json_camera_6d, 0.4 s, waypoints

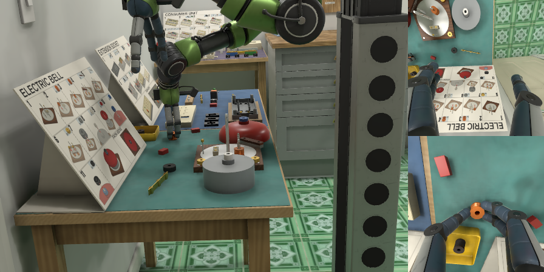R -94 -13 1443, 6 95 30, 20 28 -94, 18, tips 0 -18 145, 12 17 147, -12 17 146. L -116 -158 999, 6 95 29, -22 30 -93, 126, tips 0 75 145, 12 -74 147, -12 -74 147. Base. Camera 1255, -6 -95 -30
{"right": {"position": [-0.094, -0.013, 1.443], "rotation": [0.978, -0.117, 0.172, 0.199, 0.279, -0.939], "gripper": 0.018, "thumb": [0.000, -0.018, 0.145], "index": [0.012, 0.017, 0.147], "middle": [-0.012, 0.017, 0.146]}, "left": {"position": [-0.116, -0.158, 0.999], "rotation": [0.974, 0.011, -0.225, -0.218, 0.300, -0.929], "gripper": 0.126, "thumb": [0.000, 0.075, 0.145], "index": [0.012, -0.074, 0.147], "middle": [-0.012, -0.074, 0.147]}, "base": [0.000, 0.000, 0.000]}

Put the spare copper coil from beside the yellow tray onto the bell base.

{"right": {"position": [-0.095, -0.024, 1.440], "rotation": [0.978, -0.117, 0.172, 0.199, 0.279, -0.939], "gripper": 0.002, "thumb": [0.000, -0.007, 0.140], "index": [0.012, 0.007, 0.143], "middle": [-0.012, 0.007, 0.143]}, "left": {"position": [-0.116, -0.158, 0.999], "rotation": [0.974, 0.012, -0.225, -0.218, 0.299, -0.929], "gripper": 0.126, "thumb": [0.000, 0.075, 0.145], "index": [0.012, -0.074, 0.147], "middle": [-0.012, -0.074, 0.147]}, "base": [0.000, 0.000, 0.000]}
